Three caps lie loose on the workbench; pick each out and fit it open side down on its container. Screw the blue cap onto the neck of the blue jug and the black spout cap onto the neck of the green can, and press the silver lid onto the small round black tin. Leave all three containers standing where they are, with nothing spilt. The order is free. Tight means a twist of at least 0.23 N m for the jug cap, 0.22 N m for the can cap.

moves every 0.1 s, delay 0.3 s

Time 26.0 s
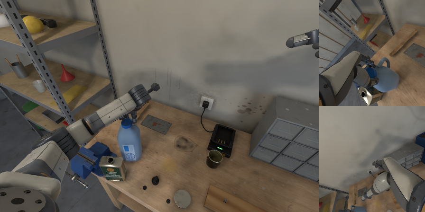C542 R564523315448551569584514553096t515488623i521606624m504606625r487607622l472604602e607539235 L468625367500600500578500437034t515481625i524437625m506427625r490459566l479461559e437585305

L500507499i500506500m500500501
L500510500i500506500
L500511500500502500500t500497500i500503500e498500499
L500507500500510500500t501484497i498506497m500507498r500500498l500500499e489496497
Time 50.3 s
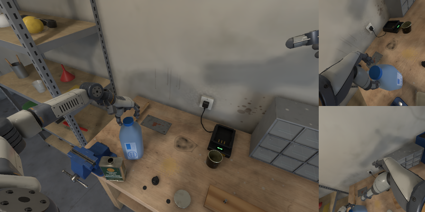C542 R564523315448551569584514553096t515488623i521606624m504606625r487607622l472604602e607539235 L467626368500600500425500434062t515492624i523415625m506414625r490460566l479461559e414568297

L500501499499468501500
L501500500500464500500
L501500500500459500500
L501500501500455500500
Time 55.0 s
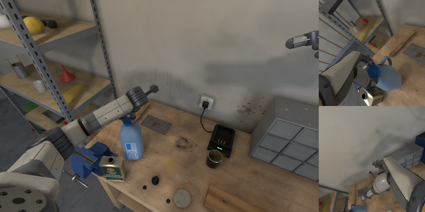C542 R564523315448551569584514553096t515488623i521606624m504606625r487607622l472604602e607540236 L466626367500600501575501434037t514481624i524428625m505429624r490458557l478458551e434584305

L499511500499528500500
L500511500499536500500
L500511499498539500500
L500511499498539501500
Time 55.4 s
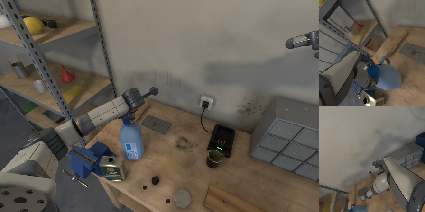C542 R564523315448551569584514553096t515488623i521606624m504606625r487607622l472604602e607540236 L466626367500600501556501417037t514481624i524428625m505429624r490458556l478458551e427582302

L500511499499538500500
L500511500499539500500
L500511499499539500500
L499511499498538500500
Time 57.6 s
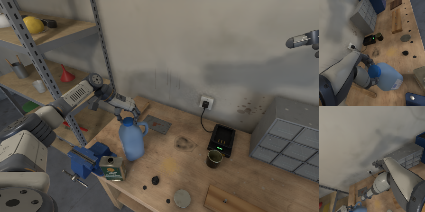C542 R564523315448551569584514553096t515488623i521606624m504606625r487607622l472604602e607540236 L467626368501600501400501492037t516481624i524428625m505430624r490457556l478458551e425573306

hold
L498515499499505501500
L498515499499508501500
L498514498499510502500
L498514498498510502500
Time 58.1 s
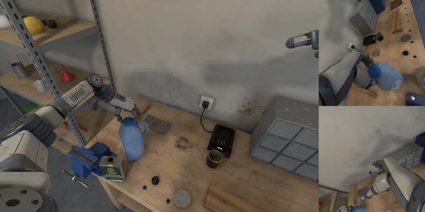C542 R564523315448551569584514553096t515488623i521606624m504606625r487607622l472604602e607540236 L467626368501600501400501493037t517481624i524428625m505430624r490457556l478458551e426574306

L498514498498510501500
L498514497499509501500
hold
L497514498
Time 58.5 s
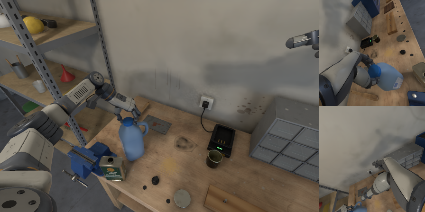C542 R564523315448551569584514553096t515488623i521606624m504606625r487607622l472604602e607540236 L467626368501600501400501505037t520481624i524428625m505430624r490457556l478458551e431573309

hold
hold
L497511498499499502500
L497508498499496502500
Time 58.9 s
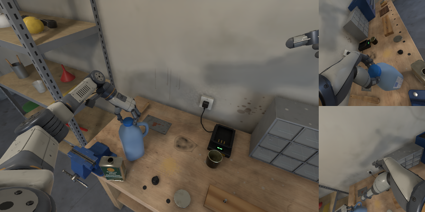C542 R564523315448551569584514553096t515488623i521606624m504606625r487607622l472604602e607540236 L467627368501600501401501510036t521480624i524427625m505431624r490457556l478458551e432573310

L497505499499494501500
L497502499499494501500
L498499500499495501500
L499497501500496500500t501467490m501515495
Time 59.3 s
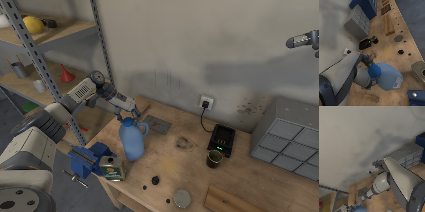C542 R564523315448551569584514553096t515488623i521606624m504606625r487607622l472604602e607539235 L467626367500600500400500505037t519480624i524427625m505430624r490457556l478458551e429573308

L500497502500491500500
L501498502500485500500
L500499500500477500500t503467490
L500499500500472500500e474490482
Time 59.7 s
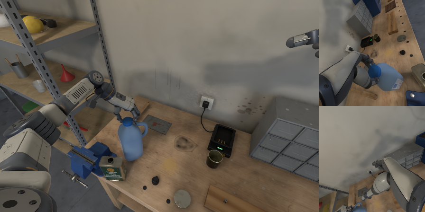C542 R564523315448551569584514553096t515488623i521606624m504606625r487607622l472604602e607539235 L467625367500600500400500495037t517480624i525427626m506429625r490457556l478458551e427573306

L500499500501470500500
L501500500500469500500
L501500499500469500500t503467490m499516494
L500500500500470499500
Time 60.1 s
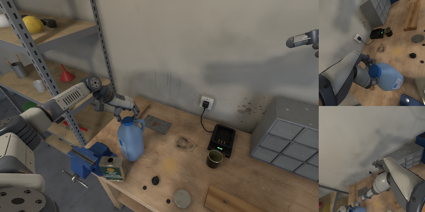C542 R564523315448551569584514553096t515488623i521606624m504606625r487607622l472604602e607539235 L467625367499600500410499457037t519480624i525427626m506429625r490457556l478458551e417569299

L500500500500476499500
L500500500500481500500
L500501500500489500500
L500502500
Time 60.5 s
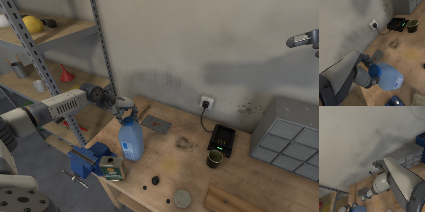C542 R564523315448551569584514553096t515488623i521606624m504606625r487607622l472604602e607539235 L467625367500600500438500422037t520480624i524427626m505430625r490457556l478458551e412565296

L500502500
L500502500
hold
hold
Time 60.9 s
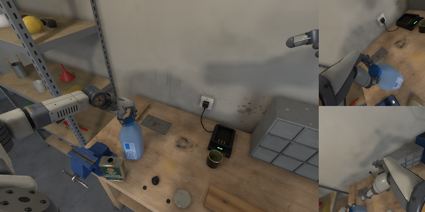C542 R564523315448551569584514553096t515488623i521606624m504606625r487607622l472604602e607539235 L467626367500600500443500418037t521480624i524427626m505430625r490457556l478458551e412565296

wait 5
Lt501483496i499509498m500508497
Lt499500500i500501500m500501500
Lt500502500i500498500m500498500
Lt500503500i500496500m500495500
Lt498508500i500489500m500488500r500501502l500501502
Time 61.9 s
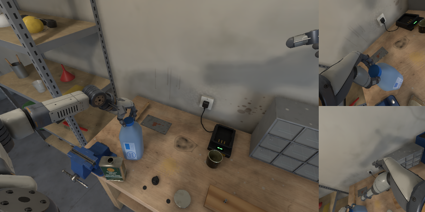C542 R564523315448551569584514553096t515488623i521606624m504606625r487607622l472604602e607539235 L467626367500600500443500418038t521482624i524427626m505430625r490457556l478458551e412565296

Lt496511500i500488500m501485500r500502506l500501504
Lt496507500i499492500m501490500r500501504l500501503
Lt497502500r500503504l501501505
Lt498499500r500501505
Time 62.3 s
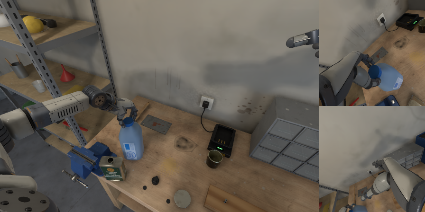C542 R564523315448551569584514553096t515488623i521606624m504606625r487607622l472604602e607539235 L467626367500600500443500418057t519490624i524417626m505419625r490458558l478459553e412565295

Lm501500500l501501504
Lr500499503l500500502
Lt499500500l500500501
Lr500500501l500500501
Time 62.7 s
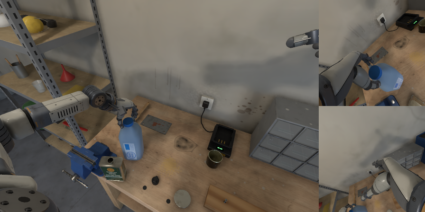C542 R564523315448551569584514553096t515488623i521606624m504606625r487607622l472604602e607539235 L467626367500600500443500418062t516492624i523414626m506415625r490460565l479461559e412565295

L500499500i500501500
L501495500
L501488500
L504482501502500500500t500495500i500504500m500505501
L509478503505499500500
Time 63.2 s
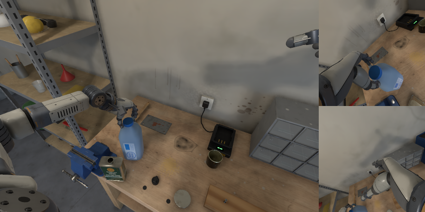C542 R564523315448551569584514553096t515488623i521606624m504606625r487607622l472604602e607539235 L467625367500600500443500418062t515492624i523415626m507415625r490460566l479461560e412565295

L518477504509499500500t500495500i500504500m500505500
L527478505513498499500i500501500m500501500
L535486503514496497500t500491500i500504500m500504499r500500498l500500498
L541495499514494495500t500498500i500502500m500502500r499500500l500500499
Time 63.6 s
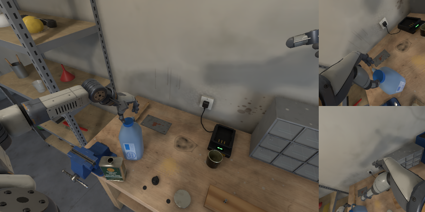C542 R564523315448551569584514553096t515488623i521606624m504606625r487607622l472604602e607539235 L473615369500599511444509418053t515487624i523419626m507420625r490460566l479461560e411563296

L541507492511493494500t500501500i500501500m500499500r500500501l500501500
L536517486507491493500m500498500l500500501
L528527480503489492500
L520535475500489493500
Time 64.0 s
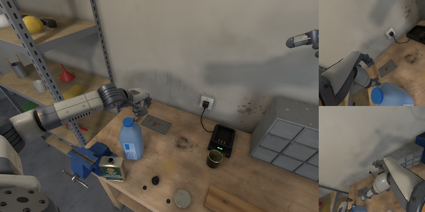C542 R564523315448551569584514553096t515488623i521606624m504606625r487607622l472604602e607539235 L488613369504596527452526416047t515484624i523421626m507422625r490460565l479461559e416571298

L514540472498490494500
L509542472497490495500e510527485
L505543472495490497500
L503543472493490499500
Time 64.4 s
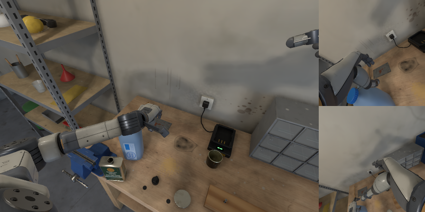C542 R564523315448551569584514553096t515488623i521606624m504606625r487607622l472604602e607539235 L498627359510595530469531410050t515486625i523421626m507420625r490460566l478461560e422586294

L501543472491490500500
L499544471490490501500
L497544471489490502500
L497542472490490503500e513515488
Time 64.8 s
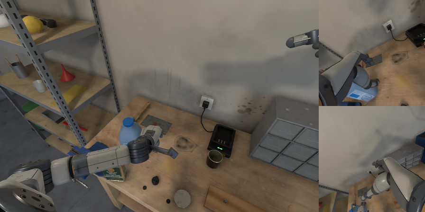C542 R564523315448551569584514553096t515488623i521606624m504606625r487607622l472604602e607539235 L499649344508598520486521403050t515486625i523421626m507420625r490460566l478461560e427596287

L496540473490491504500
L496534477491492503500
L497526482493494503500
L498517489496496502500
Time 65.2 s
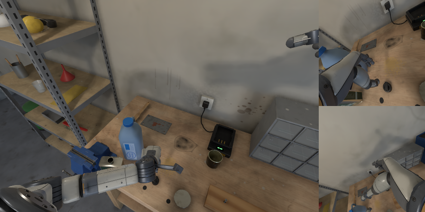C542 R564523315448551569584514553096t515488623i521606624m504606625r487607622l472604602e607539235 L498667332502600506500506400050t515486625i523421626m507420625r490460566l478461560e433604281

L499510493498498501500
hold
hold
L500500501
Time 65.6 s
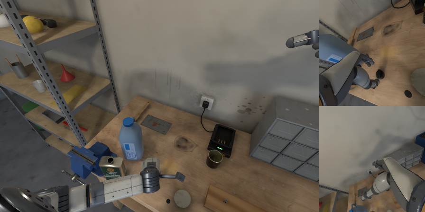C542 R564523315448551569584514553096t515488623i521606624m504606625r487607622l472604602e607539235 L497674327500600500505500400050t515486625i523421626m507420625r490460566l478461560e436607278

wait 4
L500504500
L500510499
L501517499
L501521499
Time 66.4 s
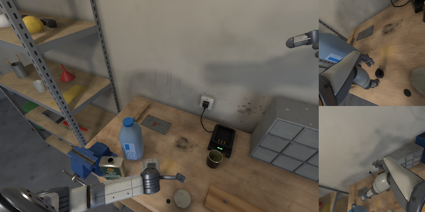C542 R564523315448551569584514553096t515488623i521606624m504606625r487607622l472604602e607539235 L497675327500600500505500400050t515486625i523421626m507420625r490460566l478461560e436607277

L501519500
L500515500
L500510500
L500505500
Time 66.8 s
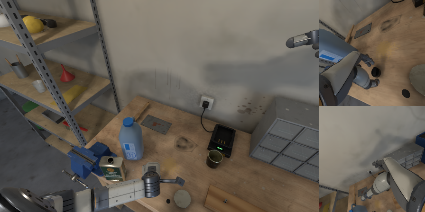C542 R564523315448551569584514553096t515488623i521606624m504606625r487607622l472604602e607539235 L497683327500600500505500400050t515486625i523421626m507420625r490460566l478461560e439609276

hold
hold
hold
L500502499
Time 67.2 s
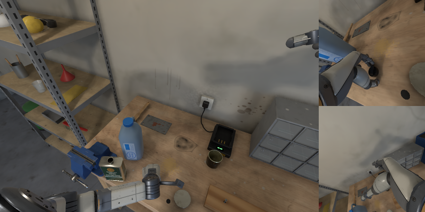C542 R564523315448551569584514553096t515488623i521606624m504606625r487607622l472604602e607539235 L497685327500600500505500400050t515486625i523421626m507420625r490460566l478461560e441609276

L500503499
L500503499
hold
Li501499500
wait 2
L499500499
L498498500t500495500i500505500m500505500
Li500505500
L500498500t500495500i500505500m500505500
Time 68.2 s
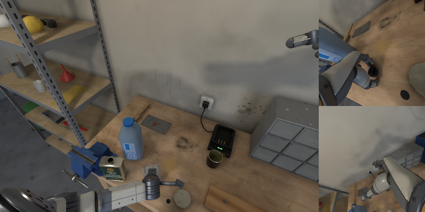C542 R564523315448551569584514553096t515488623i521606624m504606625r487607622l472604602e607539235 L497686327500600501505501400051t515486624i524421625m507420625r490460566l478461560e441610276

Lt500496500i500505500m500505500
L500500500t500496500i500505500m500505500
Lt500496500i500506500m500505500
Lt500496500i500506500m500505500
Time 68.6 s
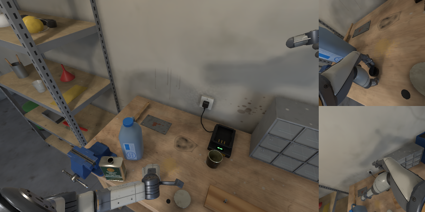C542 R564523315448551569584514553096t515488623i521606624m504606625r487607622l472604602e607539235 L497685327500600500505500400039t515481625i524426626m506427625r490460566l478461560e440609276

Lt500495500i500506500m500505500
Lt499500500i500501500m500505500
Lt500494499i499502499m500501499r500500499
Lt501488497i499505498m500503498r500500497l501500498
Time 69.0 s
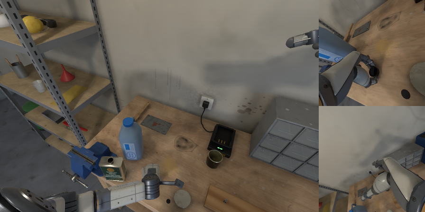C542 R564523315448551569584514553096t515488623i521606624m504606625r487607622l472604602e607539235 L497685327500600500505500400030t515478625i524433626m506432625r490460566l478461560e440609276

Lt502483496i499507498m500505498
Lr500500497l501500497
Lt501486497i499508498m499507498r500500497
Ll501500497
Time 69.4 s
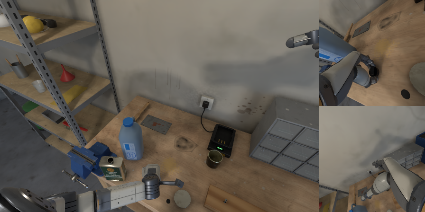C542 R564523315448551569584514553096t515488623i521606624m504606625r487607622l472604602e607539235 L497685327500600500505500400028t515476624i524433625m507432625r490460564l479461558e440609275

Lr500500497
hold
Lr499500497l500500498
hold
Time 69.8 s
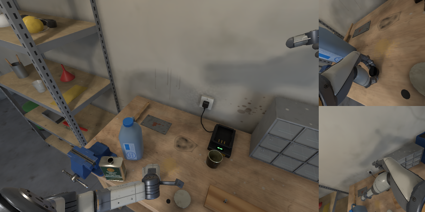C542 R564523315448551569584514553096t515488623i521606624m504606625r487607622l472604602e607539235 L497685327500600500505500400028t515476624i524433625m506433625r491460560l480461555e440609276

hold
L500499500r500499498l500499498
L500496500
L500491500
L501482500499500500500e493495507
L502473501497500501500r500498500l500499499
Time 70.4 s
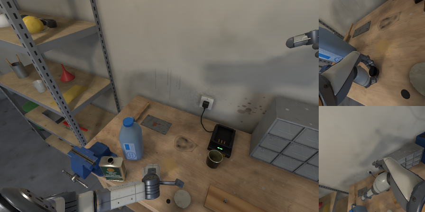C542 R564523315448551569584514553096t515488623i521606624m504606625r487607622l472604602e607539235 L497684327500600500505500400028t515476624i524433625m506433625r490460557l479460552e440609276

L505464501496501501500
L507456500495502501500
L509450500493504501500r499499499
L509449500491505501500
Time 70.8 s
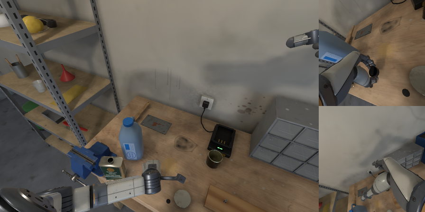C542 R564523315448551569584514553096t515488623i521606624m504606625r487607622l472604602e607539235 L498673327499600497504497400028t515476624i524433625m506433625r490458557l478459551e437607279

L506449501491506500500e500487522
L504449502492507499500e497485522
L496452504493509498500
L488457506494511497500
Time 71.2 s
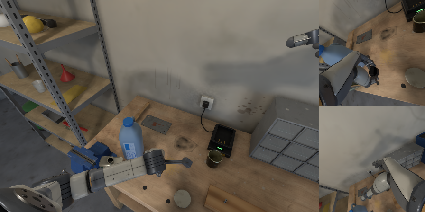C542 R564523315448551569584514553096t515488623i521606624m504606625r487607622l472604602e607539235 L501647326498599484496484401028t515476624i524433625m506433625r490457556l478459551e436602286

L477465508496513496500
L467476509499514495500
L459491509502513495500
L455502509503512496500
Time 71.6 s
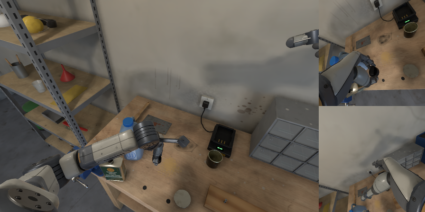C542 R564523315448551569584514553096t515488623i521606624m504606625r487607622l472604602e607539235 L494630329499597478477478405028t515476624i524433625m506433625r490457556l478459551e428593292

L458507508504510497500
L465510507505507498500e473442495
L469512507506506499500e485429508
L468513507506506499500t500486497e500424518
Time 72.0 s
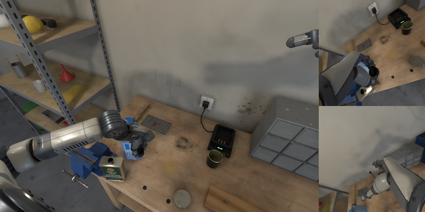C542 R564523315448551569584514553096t515488623i521606624m504606625r487607622l472604602e607539235 L476631333501599483461485409028t515476624i524433625m506433625r490457556l478459551e408574286

L466514506506506499500e508443515
L465514505506507499500
L466514505506507500500
L469513503506505500500
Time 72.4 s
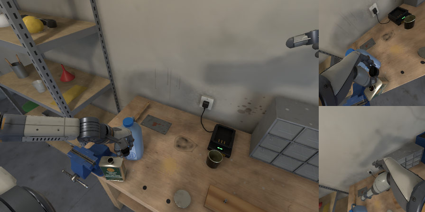C542 R564523315448551569584514553096t515488623i521606624m504606625r487607622l472604602e607539235 L463637335500600491453492412028t515476624i524433625m506433625r490457556l478459551e406545291

L478510502504504500500
L488507501
L495504499501501501500
hold
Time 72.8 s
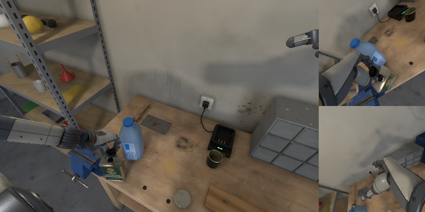C542 R564523315448551569584514553096t515488623i521606624m504606625r487607622l472604602e607539235 L450642338500600499446499416028t514476624i524433625m506433625r490457556l478459551e405543288

hold
hold
hold
hold
